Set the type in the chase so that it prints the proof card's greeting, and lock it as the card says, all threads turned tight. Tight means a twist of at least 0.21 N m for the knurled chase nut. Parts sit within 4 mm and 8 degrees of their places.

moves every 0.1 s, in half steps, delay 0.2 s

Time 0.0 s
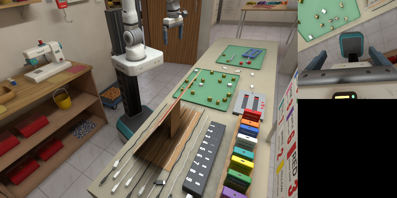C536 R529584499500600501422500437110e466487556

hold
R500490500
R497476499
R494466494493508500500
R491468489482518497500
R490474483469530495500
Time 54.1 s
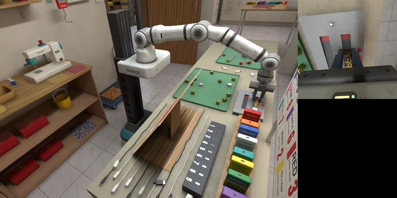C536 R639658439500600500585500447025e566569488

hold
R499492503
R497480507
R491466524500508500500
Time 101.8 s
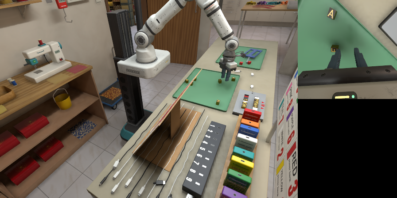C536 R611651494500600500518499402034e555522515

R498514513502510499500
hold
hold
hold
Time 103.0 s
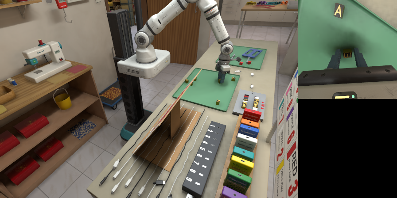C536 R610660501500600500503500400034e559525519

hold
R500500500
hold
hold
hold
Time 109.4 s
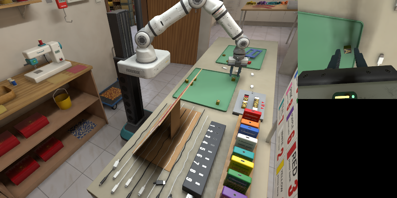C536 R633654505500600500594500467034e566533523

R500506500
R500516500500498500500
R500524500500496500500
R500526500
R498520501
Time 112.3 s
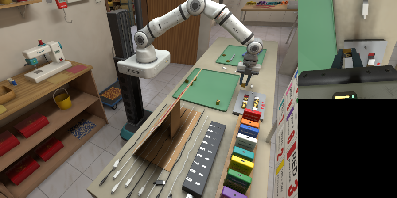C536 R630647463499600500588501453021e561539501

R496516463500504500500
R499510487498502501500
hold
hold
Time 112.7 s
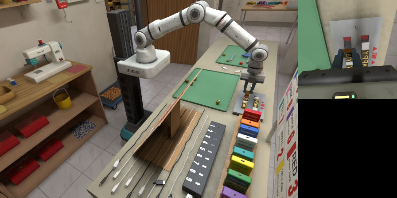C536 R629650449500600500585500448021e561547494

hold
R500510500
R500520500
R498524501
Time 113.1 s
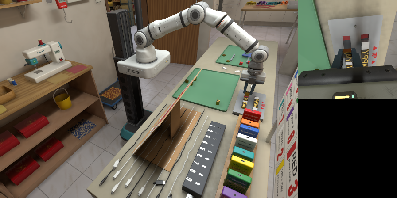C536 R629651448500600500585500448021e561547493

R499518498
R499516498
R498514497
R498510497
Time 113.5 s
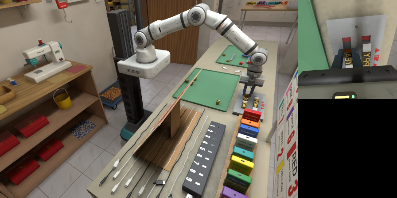C536 R629655448499600500585500448021e562549493

R496506498
hold
R497502499
hold
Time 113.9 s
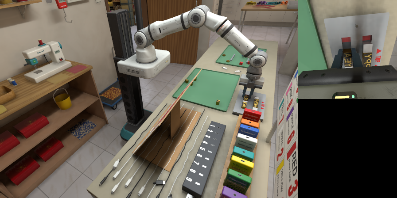C536 R628657447500600500585500448021e562551492

hold
hold
R499498498500500500513
hold
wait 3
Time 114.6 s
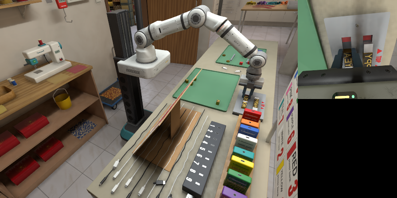C536 R628658447500600500585500448023e562551492

R501500502
R499492503
R494480506
R476466519500504500500
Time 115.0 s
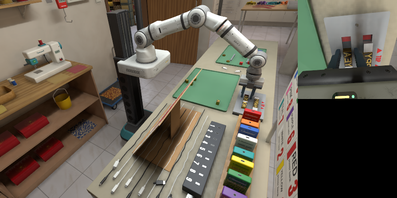C536 R628658447500600500585500448034e562551492

R450460541500510500500
R425466566500516500500
R408482580500522500500
R399496588502526499500
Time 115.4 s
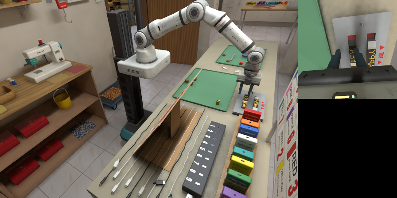C536 R623652451500600500584500445034e559542495

R394500589503526501500
R393500590501526502500
R395500590501526502500
R396500592500526500500
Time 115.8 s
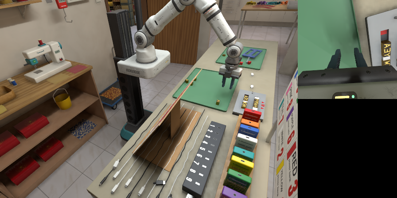C536 R603650468501600500573500432034e549523503

R395500590500526500500
R394500591501526502500
R395502590503526501500
R401506584503524501500
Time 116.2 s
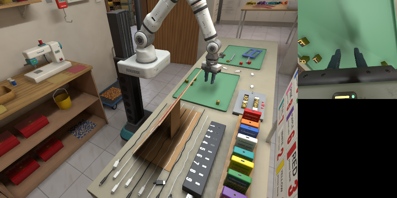C536 R582650487501600499559499419034e540511511

R407510579501522502500
R427516562501518502500
R456520540501512502500
R478518518501506502500
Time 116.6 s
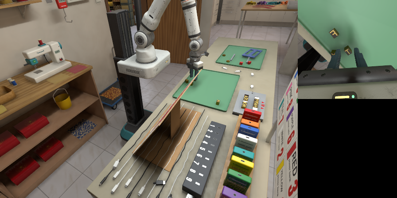C536 R561651504500600500544500410034e534504518

R492510507500502500500
hold
hold
hold
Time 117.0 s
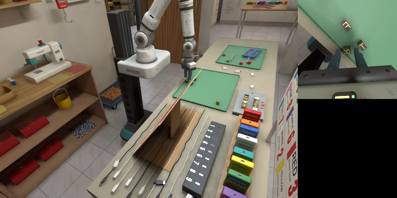C536 R554654509500600500539500408034e535504519

R500510500
R501522502
R501528502
R500526500
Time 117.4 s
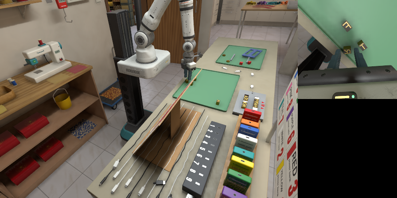C536 R554654509500600500539500408034e536505519

R498516501
hold
R500500500
R500500500500502500482
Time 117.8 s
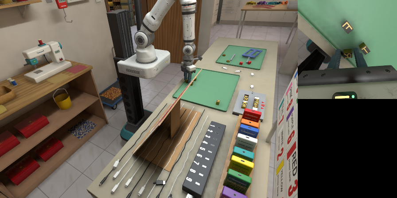C536 R554659510500600500539500408035e541509516

hold
hold
hold
hold
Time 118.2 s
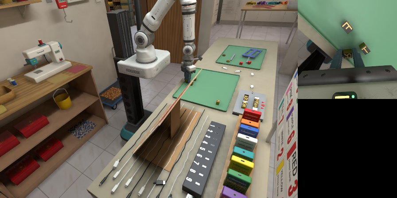C536 R554659510500600500538500408022e541509516

hold
R500502500500500500494
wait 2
R502488499
R504472495500498500500
R519450484500494500500
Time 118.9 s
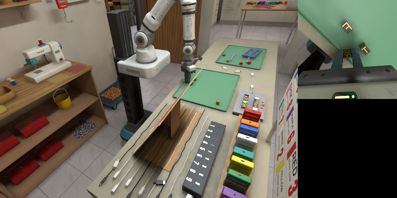C536 R554659510500600500538500408021e541509516

R536438471500490500500
R565450449500484500500
R586470433500480500500
R598490423500478500500
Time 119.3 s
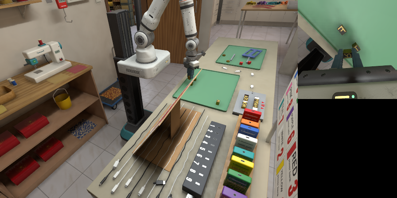C536 R560649506500600500543500410021e534503519

R601496423500476500500
R599498425500476500500
R600498422499478498500
R600500422499478498500
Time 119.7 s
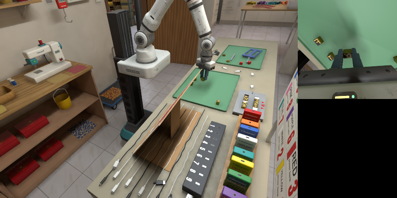C536 R580647490499600501557501418021e538507515

R600500422499476498500
R599498425498476501500
R598498423497478499500
R598500423499478498500
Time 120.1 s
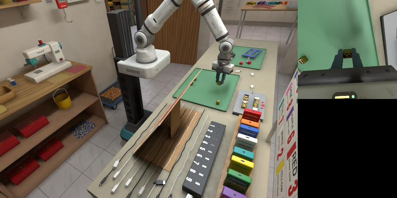C536 R601647475500600501570501429021e546518507

R597502424499478498500
R589504431499480498500
R577508442499482498500
R554512461499486498500
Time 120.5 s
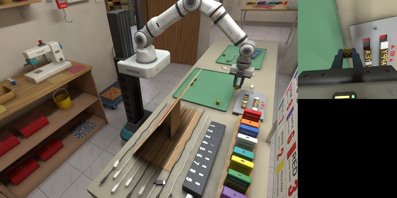C536 R621648459499600500580501440021e556532500

R531516477499492498500
R511510491
hold
R500498500
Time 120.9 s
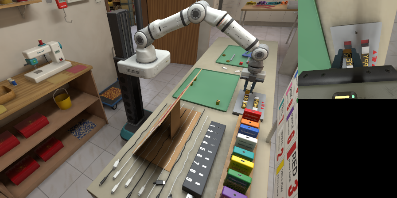C536 R631650452500600500585500447021e562546495

hold
R500502500
R500510500
R500520500
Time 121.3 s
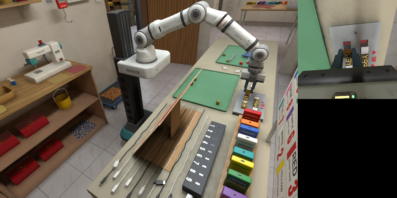C536 R631651452500600500585500447021e562547495

R500522500
R499518498
R499514498
R498514497
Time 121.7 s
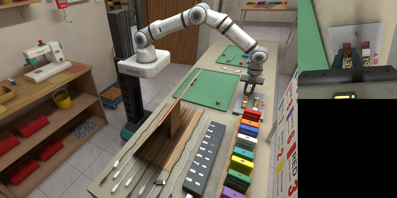C536 R631654452500600500585500447021e563549495

R498510497
R498506497
R498504497
hold
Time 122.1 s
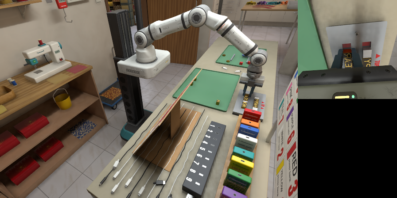C536 R631657451500600500585500447021e563551494

hold
hold
R499500498500500500513
hold
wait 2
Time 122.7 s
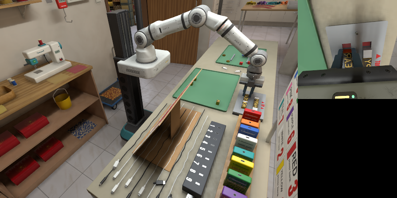C536 R631657451500600501585500447021e563551494

hold
hold
R499492503
R501480506
R508466525
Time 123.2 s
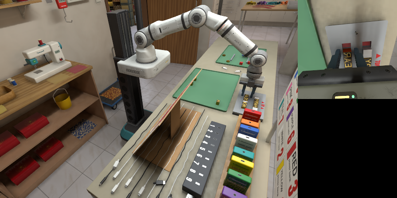C536 R631658451500600500585500447034e563551494

R519460556
R534468589
R543482612500502500500
R548496623501504502500
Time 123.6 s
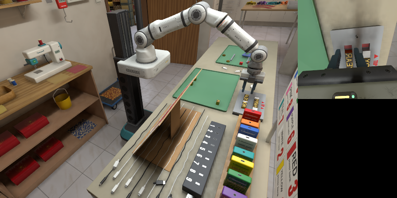C536 R632652456500600500585500447034e563546497

R547498626500504500500
R547500626500504500500
R547498626500504500500
R547500626
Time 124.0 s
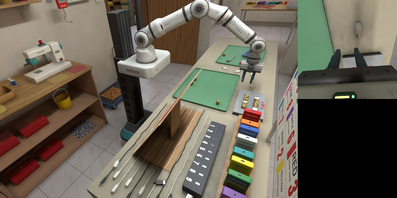C536 R641650480500600500584500446034e568543510

R547500626502504499500
R547500626
R547500626500504500500
R550498626
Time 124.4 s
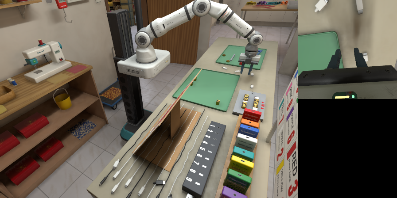C536 R651650506500600500582500443034e573544524

R547500626502504499500
R547500626502504499500
R546500624
R546502620500502500500
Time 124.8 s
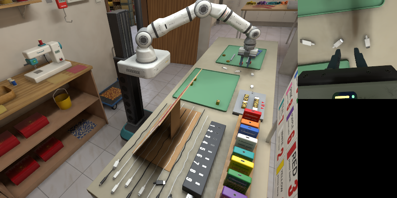C536 R660650532500600500581500441034e577549538

R541508608502504499500
R531516584
R520520553
R510516524
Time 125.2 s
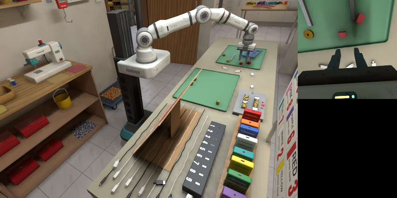C536 R669650556500600500580500439034e582562550

R502508508
hold
R498500501500500500500
hold
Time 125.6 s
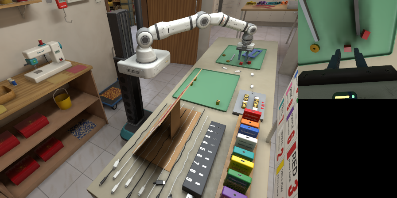C536 R672654563500600500579500439034e583569554

R502506499
R503516501500502500500
R503526501
R503526501
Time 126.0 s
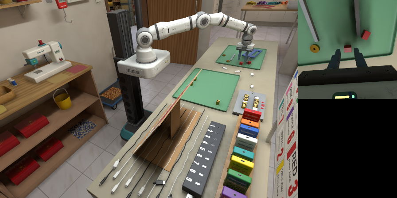C536 R672654563500600500579500439034e583570554

R500520500
hold
hold
hold
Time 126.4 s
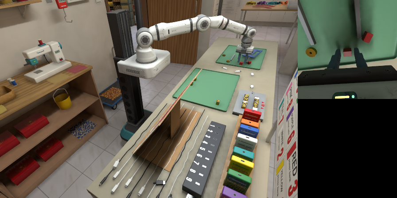C536 R672659563500600500579500438034e584574554

R500500500500500500479
hold
hold
hold
hold
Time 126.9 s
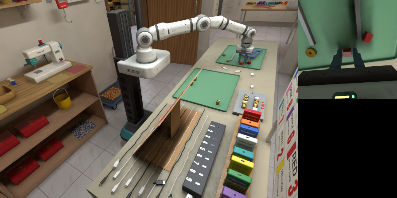C536 R672659563500600500579500438022e584574554

hold
R500500500500500500490
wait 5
R499484498
R498468492
R492446470
R484440442500498500500
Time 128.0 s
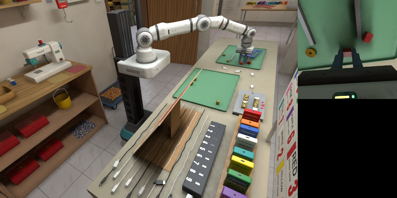C536 R672659563500600500579500438021e584574554

R477450407500496500500
R469476381
R466494369498496501500
R466498369
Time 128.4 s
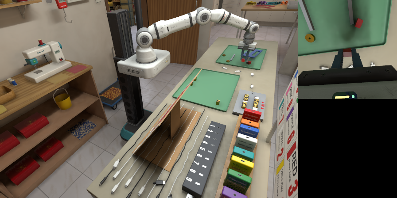C536 R670648552500600500580500439021e581560548

R467498371500496500500
R466498369500496500500
R466498369
R466500369498496501500
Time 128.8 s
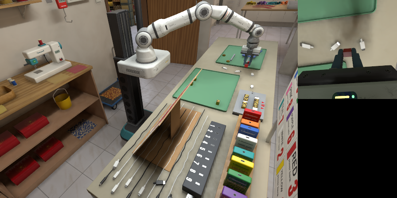C536 R663647526500600500581500441021e578552534

R466500369
R466500369500496500500
R466500369500496500500
R466498369
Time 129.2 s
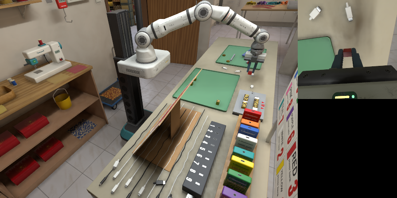C536 R657647499500600500582500443021e575550520

R466500369498496501500
R465502372
R469506381
R474510397500498500500
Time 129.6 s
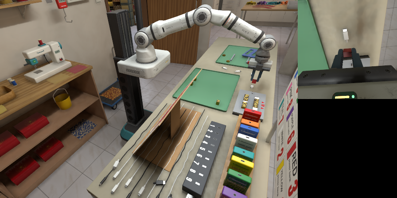C536 R650647472500600500584501446021e571554506

R480514428
R489516458499498498500
R495510484
hold
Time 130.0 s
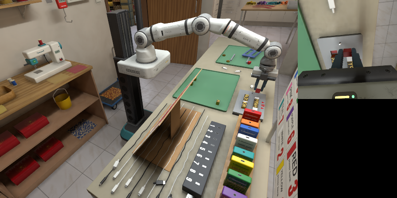C536 R645649450499600501585501447021e568563495

R500500500
hold
R500502500
R500510500
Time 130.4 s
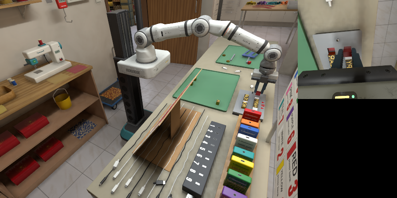C536 R644651448500600500585500447021e568564494

R500520500
R498520497
R497514495
R497512495
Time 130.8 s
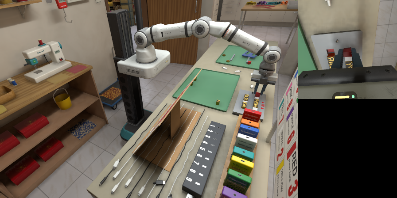C536 R644654448500600500585500447021e568565494

R499514498
R501516502
R502514503
R500510500498500501500
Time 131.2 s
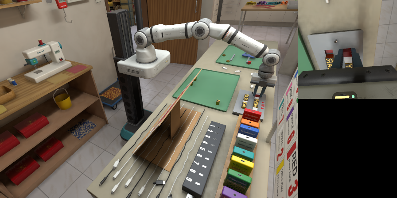C536 R644656447500600500585500447021e568568493

hold
hold
R500514500
R501522502
R501528502
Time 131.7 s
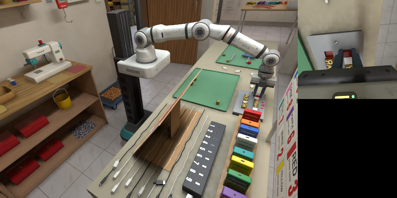C536 R644657448500600500585500447021e569569493

R501532502
R501532502
hold
hold
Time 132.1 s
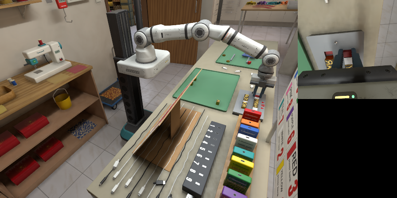C536 R644657448500600499585500447021e569570493

R501528502
R501518502
R500506500
R500498500
R501492502
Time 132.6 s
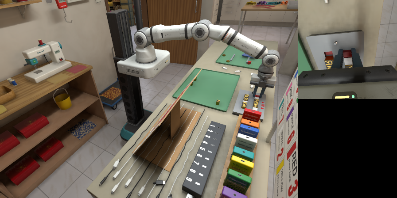C536 R644658448500600499585500447021e569570493

R501490502
hold
hold
R500494500
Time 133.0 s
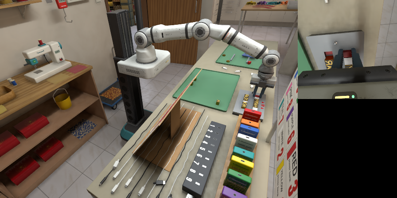C536 R644658448499600500585500448021e569568493

R500498500500500500513
R500500500
hold
hold
hold
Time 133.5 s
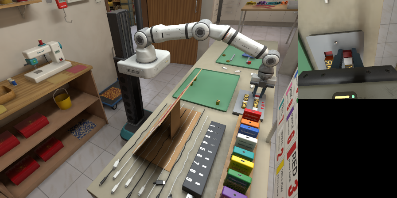C536 R644658448500600500585500448028e569569493

hold
R498498501
R498486501
R498468501
R495438503500504500500
